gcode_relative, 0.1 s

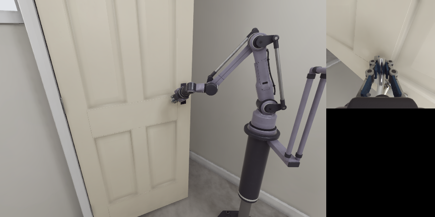R 464 -235 987, 40 -73 -55, 42 -39 82, 10. Camera 467 841 1382, 6 -92 -39, -100 -5 -3

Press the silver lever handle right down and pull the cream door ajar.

G91 G1 X-5.9 Y22.8 Z6.8 A1.8 B-3.2 C-2.3 S0.0
